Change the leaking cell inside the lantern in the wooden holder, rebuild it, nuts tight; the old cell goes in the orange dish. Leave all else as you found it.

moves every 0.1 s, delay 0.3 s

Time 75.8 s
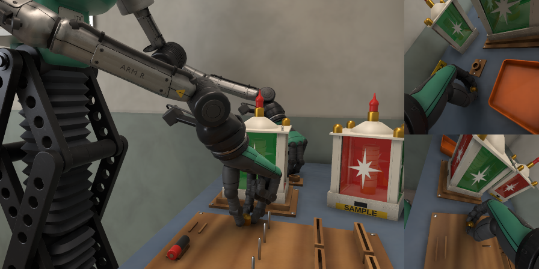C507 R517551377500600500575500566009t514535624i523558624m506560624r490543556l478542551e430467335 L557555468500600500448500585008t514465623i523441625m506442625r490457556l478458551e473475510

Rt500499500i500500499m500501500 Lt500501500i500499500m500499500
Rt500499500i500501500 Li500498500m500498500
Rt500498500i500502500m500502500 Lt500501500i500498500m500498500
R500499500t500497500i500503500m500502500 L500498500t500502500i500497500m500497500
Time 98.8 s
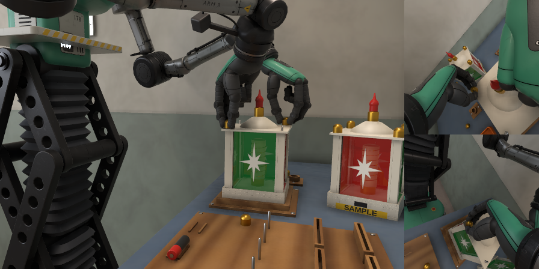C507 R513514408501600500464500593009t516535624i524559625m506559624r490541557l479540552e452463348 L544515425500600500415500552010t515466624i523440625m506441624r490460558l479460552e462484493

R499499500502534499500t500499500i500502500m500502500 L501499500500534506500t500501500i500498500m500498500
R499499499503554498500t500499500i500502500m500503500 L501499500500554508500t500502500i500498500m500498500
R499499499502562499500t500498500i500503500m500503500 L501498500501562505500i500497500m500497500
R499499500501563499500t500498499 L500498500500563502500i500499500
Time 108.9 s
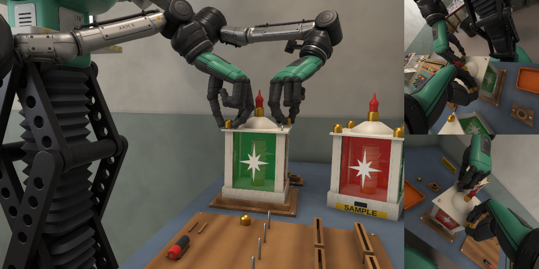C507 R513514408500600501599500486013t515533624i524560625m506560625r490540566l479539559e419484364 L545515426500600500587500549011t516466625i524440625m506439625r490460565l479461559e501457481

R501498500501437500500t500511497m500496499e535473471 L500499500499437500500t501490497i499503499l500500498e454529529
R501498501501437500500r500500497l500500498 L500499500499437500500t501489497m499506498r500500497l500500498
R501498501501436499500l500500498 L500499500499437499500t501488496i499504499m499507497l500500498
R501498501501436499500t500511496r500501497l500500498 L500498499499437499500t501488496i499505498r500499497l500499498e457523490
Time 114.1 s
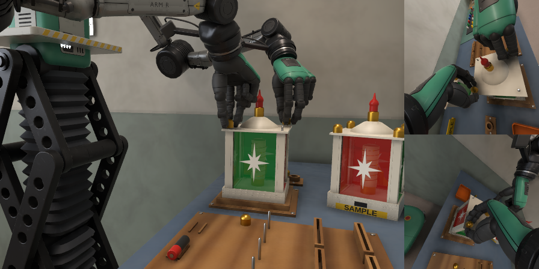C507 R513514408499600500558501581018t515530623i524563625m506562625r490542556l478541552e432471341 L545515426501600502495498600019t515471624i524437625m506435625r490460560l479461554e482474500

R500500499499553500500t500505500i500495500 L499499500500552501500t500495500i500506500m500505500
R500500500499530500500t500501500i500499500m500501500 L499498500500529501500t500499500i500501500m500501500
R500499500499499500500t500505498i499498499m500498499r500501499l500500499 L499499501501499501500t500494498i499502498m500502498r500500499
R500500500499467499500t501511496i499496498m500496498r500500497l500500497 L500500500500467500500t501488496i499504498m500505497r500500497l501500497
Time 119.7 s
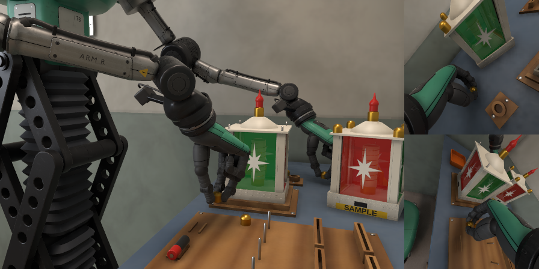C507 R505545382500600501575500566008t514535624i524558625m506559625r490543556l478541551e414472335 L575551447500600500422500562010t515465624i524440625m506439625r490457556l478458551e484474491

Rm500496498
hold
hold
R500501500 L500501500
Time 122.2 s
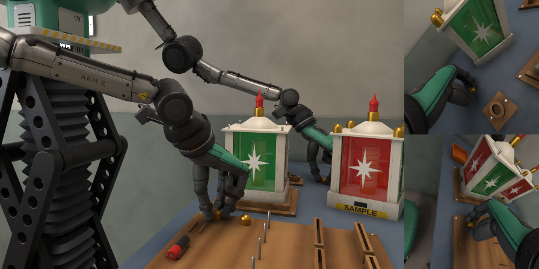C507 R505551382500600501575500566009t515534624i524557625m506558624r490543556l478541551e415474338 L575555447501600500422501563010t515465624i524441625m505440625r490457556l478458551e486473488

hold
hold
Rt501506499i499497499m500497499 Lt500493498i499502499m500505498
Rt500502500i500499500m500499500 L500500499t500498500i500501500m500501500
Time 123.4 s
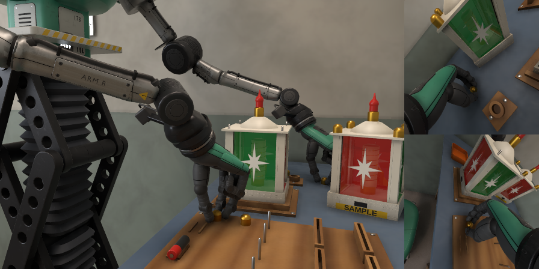C507 R505551382500600501575500566016t514531624i524561625m506562625r490543556l478541551e415474338 L575555447500600500422500563016t515468624i524438625m505436626r490457556l478458551e485473489

R501452493500513500500 L484451500500505500500t500505500i500496500m501497500
R501449489500523500500t500501500r500500503 L472448499500508500500r500501505l500500503
R502451486500530500500r500500502l500500502 L463447499500510500500r500500502
R502454485499533500500r500500502 L459447499500511501500r500500502l500500502
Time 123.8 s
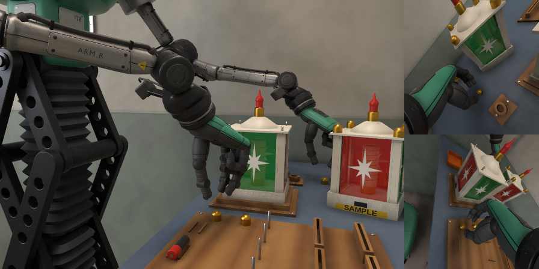C507 R506538381500600500578500563026t515526624i524567625m506567625r490541562l478540556e413471334 L573541447501600500423500564026t515474624i524432625m506432626r490459562l479461556e482475494

R503455484499534501500r500500502l500500502 L458449498500511501500
R504456484499535501500 L458449498500512501500
R504456484499535500500 L458450496500512501500
R504457485499533500500 L458452491501511501500
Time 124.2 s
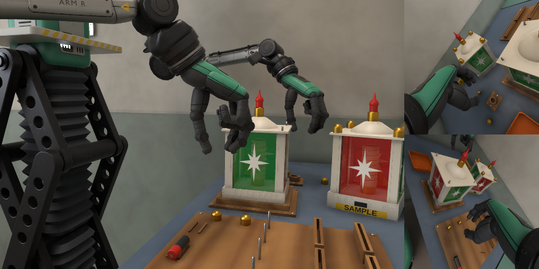C507 R506519375501600500597499526025t515526624i524567625m506567625r490541565l478540558e406470333 L559520447501600500432501574034t515478624i524429625m507429626r490460565l478461559e473476508

R503465488500526500500 L460461477500509501500
R502476491500519501500 L464472461500507501500
R501488495499510501500 L471485447e509510471
L478495442
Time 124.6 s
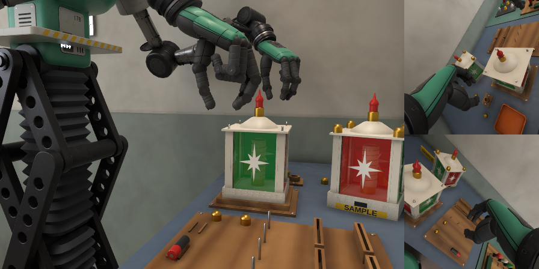C507 R507501369501600499598499479025t515526624i524567625m506567625r490541566l478540559e407474338 L542500444502600501444500583034t515478624i524428625m507429626r490459566l478460559e469474517

R501500500500500500500 L484499451
L489500466
L494500484
L498500495
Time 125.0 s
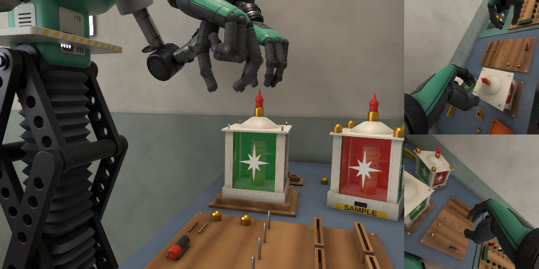C507 R508496367501600498594499467025t515526624i524567625m506567625r490541566l478540559e411476341 L530495424501600501448500586034t515478624i524428625m507429626r490459566l478460559e471476509

hold
hold
L500504500
L500509500500500501500
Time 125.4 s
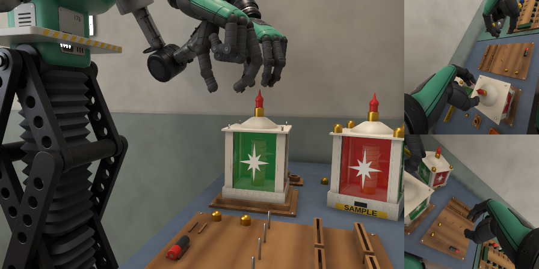C507 R508496367501600499594499467025t515526624i524567625m506567625r490541566l478540559e411476341 L528495418501600501448500586034t515478624i524428625m507429626r490459566l478460559e473478502

L500516500500501501500
L500521500500501501500
L499523500500501501500
L499521500
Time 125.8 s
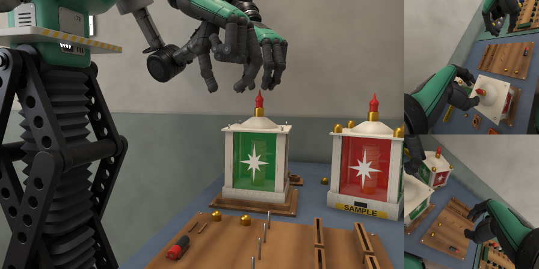C507 R508497367501600499594499467025t515526624i524567625m506567625r490541566l478540559e411476341 L528497417500600501448499586034t515478624i524428625m507429626r490459566l478460559e472478503

L500517500
L500513501
L500509500500500500500
L500506500t500498501i499503500m500504500
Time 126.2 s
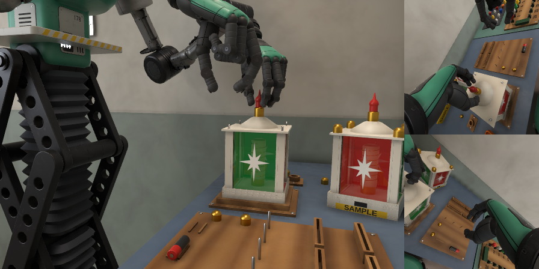C507 R508497368501600499594499467025t515526624i524567625m506567625r490541566l478540559e411476341 L528506417499600501449499586034t515478624i524428625m507429626r490459566l478460559e470479504

Lt500496501i499505500m500506500
Lt500495500i500505500m500506500
Lt500494500i500505500m500506500
Lt500494500i500505500m500506500
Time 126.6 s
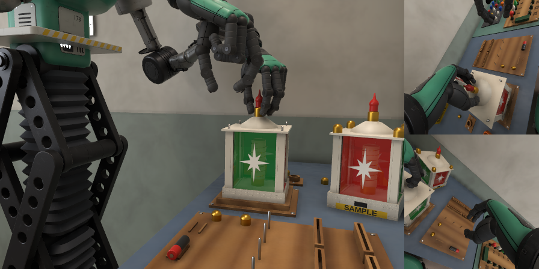C507 R508497367501600499594499467025t515526624i524567625m506567625r490541566l478540559e411476341 L528510418499600501449499586032t515477625i524430625m507431626r490459566l478460559e469479504

Lt500495500i500505500m500506500
Lt500495500i500505500m500502500
Lt500495500i500505500
Lt500499500i500506500m500500499
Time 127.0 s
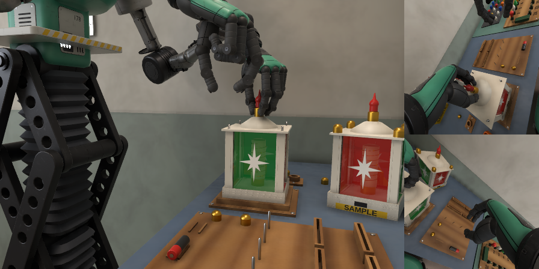C507 R508497367501600499594499467025t515526624i524567625m506567625r490541566l478540559e411476341 L528509417499600501449499586018t515470625i524437625m507438626r490459566l478460559e468479504

Lt501495498i500502499m499505498
Lt501490497i499504498m499508497r500500498l501500498
Lt501488496r500500497
L500497500l501500497
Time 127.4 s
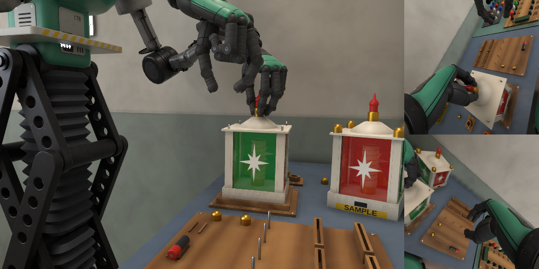C507 R508497367501600499594499467025t515526624i524567625m506567625r490541566l478540559e411476341 L528509417499600501449499586014t515469625i524440626m507438626r490459566l478460559e469479504

L500494500r500500497
L500488500i499505498r500500497l500500498
L500485500r500500497l500500498
L500483502
R500500502 L502483507t501488496m500507497r500500497l500499498
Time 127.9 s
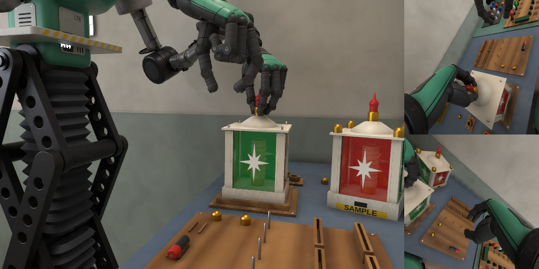C507 R508497367501600499594499467025t515526624i524567625m506567625r490541566l478540559e411476341 L528509417499600501449499586012t515467624i524440625m506440626r490460563l479460556e469479504

R500502511 L508487526t501487496i499506498m500508497l500499498
R500505523499500499500 L515491546t501486496r500499497l500499498
R501508541499500497500 L519496560l500499498e492488536
R501511556499500496500 L521498563i498507498e491487534
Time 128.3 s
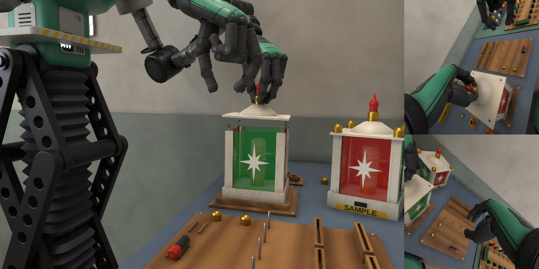C507 R508497368501600499594499467025t515526624i524567625m506567625r490541566l478540559e411476341 L528502418499600501449499586012t515467624i524440625m506440626r490460560l479460554e471478504

R503513563499500496500 L523501562501499501500r499499499l500499499e492487530
R506513561499500497500 L527505558501497500500
R509512554 L536515547500492500500
R511511548500500499500 L544525536500487500500r500498499
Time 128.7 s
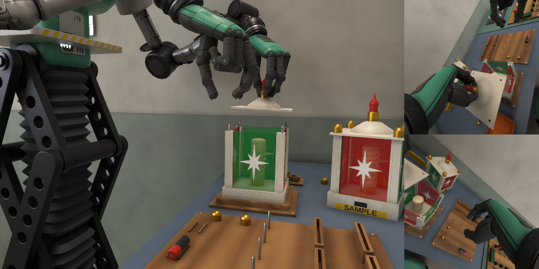C507 R509500382504600498594496467025t515526624i524567625m506567625r490541566l478540559e414480349 L536500439499600500449499586012t515467624i524440625m506440626r491459557l478459551e468474517

R513511544 L549532526500484500500
R513510542 L551535520501482500500
R511508533e516499522 L551537516501481500500
R507506523e511498513 L551537515501481499500
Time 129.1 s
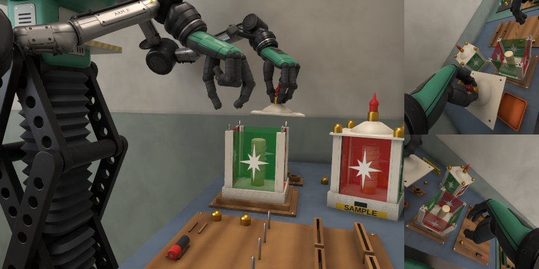C507 R512505405506600496594493467025t515526624i524567625m506567625r490541566l478540559e422484363 L550506459498600500441499581012t515467624i523440625m506440626r490458556l478458551e468471523

R503503511 L547539514500482499500
R501500504 L542539512500484499500
L529536507501489499500
L516531503501494499500
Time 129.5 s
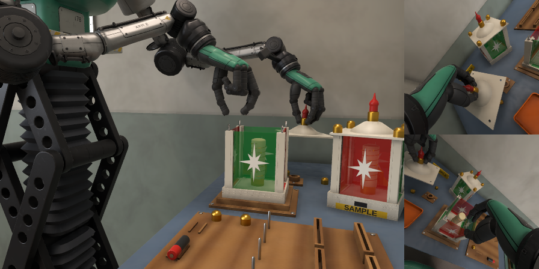C507 R517509419507600496594492467025t515526624i524567625m506567625r490541566l478540559e428484373 L570521467497600500422498563012t515467624i523440625m506440626r490457556l478458551e476472513

L506529500
L501528499
R499500500 L500522498
L500515499
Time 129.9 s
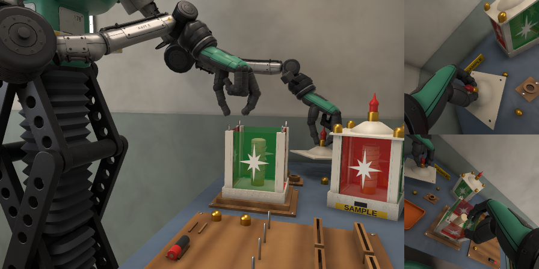C507 R518509420507600497594492467025t515526624i524567625m506567625r490541566l478540559e429483374 L583536471497600500413497550012t515467624i523440625m506440626r490457556l478458551e485471503

L501506499
hold
hold
L499499500
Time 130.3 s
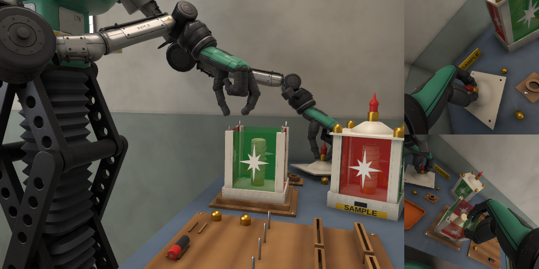C507 R517509420507600497594492467025t515526624i524567625m506567625r490541566l478540559e429483374 L583545471498600500413498549012t515467624i523440625m506440626r490457556l478458551e487470499

L499500500
L500501500
L500503500
L500504500
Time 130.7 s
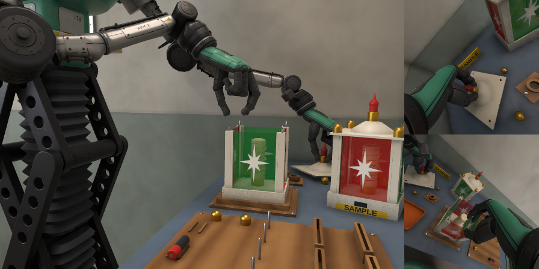C507 R517509420507600497594492467025t515526624i524567625m506567625r490541566l478540559e429483374 L583546471498600500413498549012t515467624i523440625m506440626r490457556l478458551e487470499

L500504500
L500504499
L500504499t500486496
L500504500
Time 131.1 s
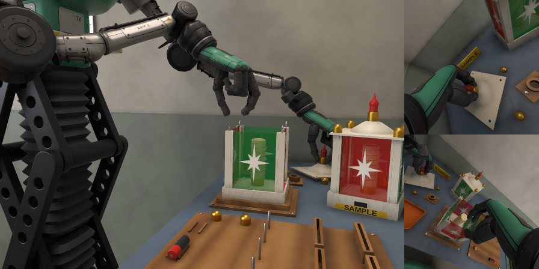C507 R517509420507600497594492467025t515526624i524567625m506567625r490541566l478540559e429483374 L583547471498600500413498549012t515467624i523440625m506440626r490457556l478458551e487470498

L499499501
L499499501
hold
hold
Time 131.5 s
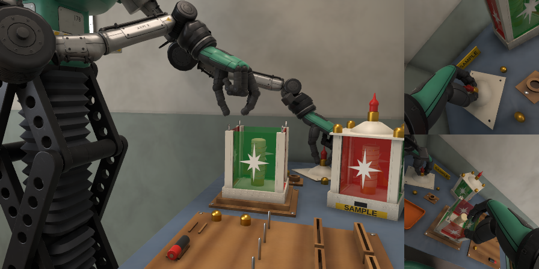C507 R517509420507600497594492467025t515526624i524567625m506567625r490541566l478540559e429483374 L584548471498600500413498549012t515468624i523441625m506441626r490457556l478458551e488470497

hold
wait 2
Le498503495
Le497505490
hold
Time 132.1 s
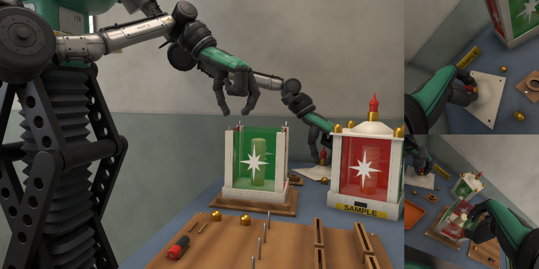C507 R517509420507600497594492467025t515526624i524567625m506567625r490541566l478540559e429483374 L583548471498600500413498549012t515468624i523441625m506440626r490457556l478458551e487470498

hold
hold
R500501500 Lt499486496i499506498m500507497
R499505500 Lt500493498i500503499m500503499
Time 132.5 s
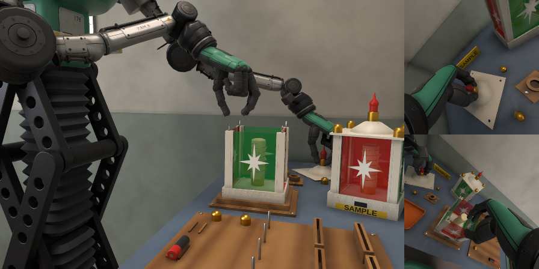C507 R517509420507600497594492467025t515526624i524567625m506567625r490541566l478540559e429484374 L584548471498600500413498549012t515468624i523441625m506440626r490457556l478458551e487471495

R499511501 L500500501t501500500i500499500m499500500
R498519501500500501500 Lt500501500m500499500
R498525501 Lt500502500i499498500m500498500
R498524501 Lt500502500i500498500m500498500
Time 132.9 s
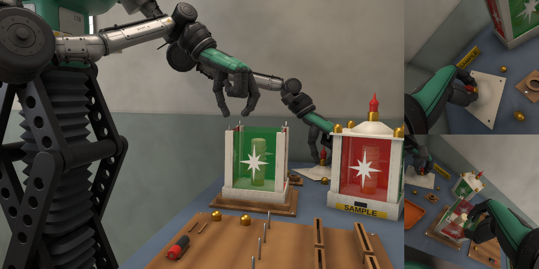C507 R517510420507600497594492467025t515526624i524567625m506567625r490541566l478540559e429484374 L584548471498600500413498549013t514468625i524440625m506440626r490457556l478458551e487471495

R499518501 Lt500503500i500497500m500497500
R500511500 Lt500508500i500491500m500491500r500501502l500501501
R500508500t500502500i500498500m500498500 L500498499m500491500r500502506l501502505
Rt500504500i500495500m500496500 L500492499r500502504l500502504
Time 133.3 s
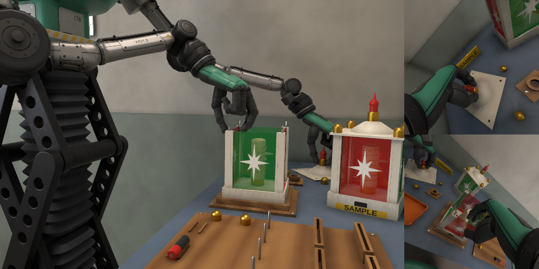C507 R517520420506600497594493467025t515526624i524567625m506567625r490541566l478540559e426484374 L584548471498600500413498549018t515471625i523438625m506438626r490457556l478458551e487471495

Rt500504500 L500484500m500498499r500502507l501502506
Rt500504500i500495500m500496500 L499473501i501499500
Rt500504500i500495500m500496500 L499463501r500501505l501500504
Ri500495500m500496500 L497458500500501500500r500500502l500500502
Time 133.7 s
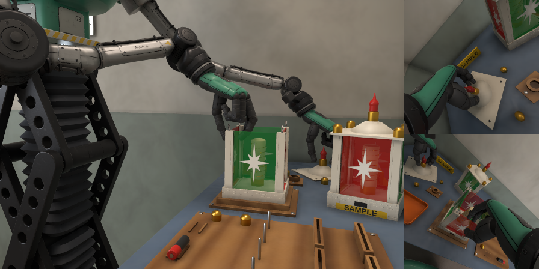C507 R517522420506600497594493467020t515529624i524563625m506564625r490541566l478540559e426485374 L584546471498600500413498549034t515478625i523429625m506429626r490459560l478460555e486471496

Rt500504500i500495500m500496500 L494457500500502500500t501502500i500498500m500498500
Rt499504500i500495500m500496500 L484458499500506500500t501503500i500496500m500496500e487503515
Rt499504500i500495500m500496500 L473459498500511500500t500503500e481504519
Rt500504500i500495500m500496500 L460463497500516500500
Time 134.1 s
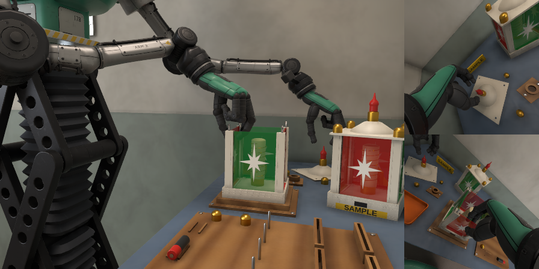C507 R517522420506600497594493467010t516533624i524558625m506560625r490541566l478540559e426485374 L583531471498600500413498550034t515478625i524429625m506429625r490460566l479461559e483473500

Rt500504500i499499499m500496500 L452468497500519501500
R499500500t500504500i499500499m500496500 L448471497500521501500
Rt500502499i499496499m500500499 L448471497500522501500
Rt501507497i499492498m500497498r500500498l501500499 L448471496500522501500
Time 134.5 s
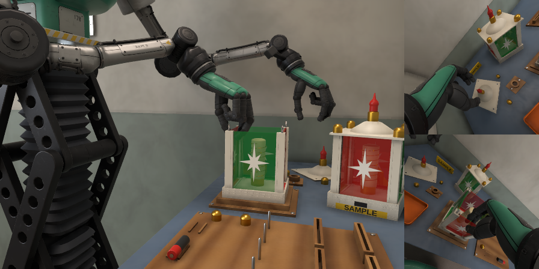C507 R517522420506600497594493467001t515538624i525553626m506555625r490541566l478540559e426484374 L571515470499600501423499563041t515481625i524425625m506425625r490460566l478461560e476474508

Rt501512496i498490497m500495497r500500497l501500497 L451472496500521501500
Rt501513495m500494497 L460478497500517501500
Rr500500497 L472485498499512501500
Ri497491496r500500497l501500498 L486492499499506501500
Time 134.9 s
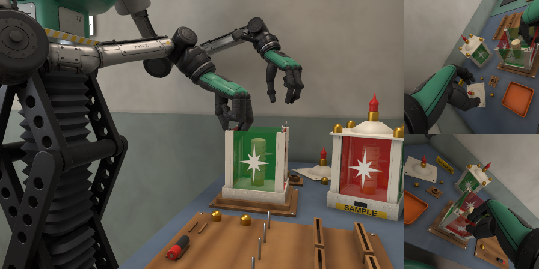C507 R517522420506600497594493467000t515539624i525553626m506554625r490541565l479540559e426484374 L550503469500600502445499583041t515481625i524425625m506425625r490460566l478461560e465473520

Rl501501498 L496497500
Ri498491497r500500497l500501498
hold
Rr500501497l500500498
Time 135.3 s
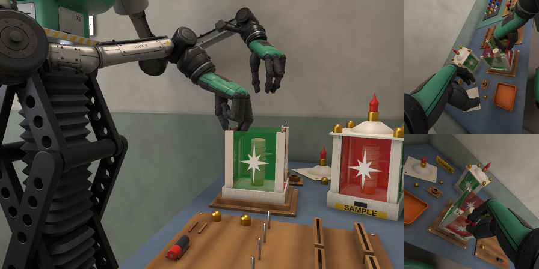C507 R517522420506600497594493467000t515540624i524553626m506553624r490541561l479540555e426484374 L540498469500600501457499590041t515481625i524425625m506425625r490460566l478461560e460472525

R500497500
R500494500r500501498l500501498
R500486500
R500478500
